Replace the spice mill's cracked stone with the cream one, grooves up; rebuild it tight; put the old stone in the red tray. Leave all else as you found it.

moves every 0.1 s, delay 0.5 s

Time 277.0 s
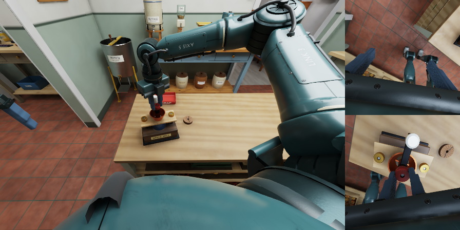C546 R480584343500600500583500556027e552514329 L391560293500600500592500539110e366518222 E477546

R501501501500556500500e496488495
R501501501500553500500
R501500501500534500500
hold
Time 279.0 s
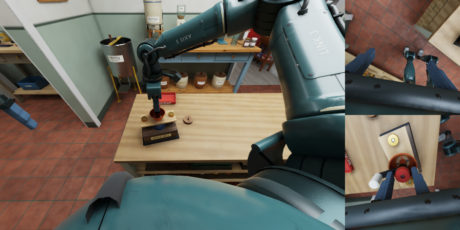C546 R480584343500600500510500401041e547502324 L390560293500600500592500539110e366518222 E477546

R505477502502480496500
R511477505503463492527
R518486509504454491500
R524499512506452491500e514498498
R530512515508452492500
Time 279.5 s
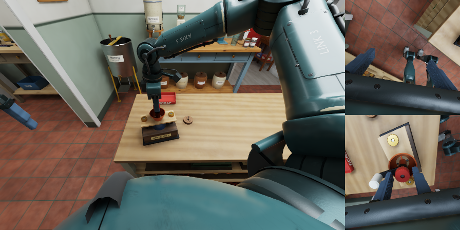C546 R480583343500600500510500400041e548502324 L391560293500600500592500539110e366518222 E477546

R533520517509451493500
R535527518510451495500e546524504
R535530518511451497500e557538503
R534531518511451500500e564546496
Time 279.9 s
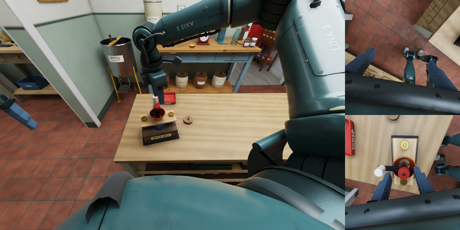C546 R485575345508600506553500415052e550500323 L391560293500600500592500539110e367518222 E477546

R533530518511452502500e564545486
R531528516510455503500
R528526513509458503500
R524523511508463504500
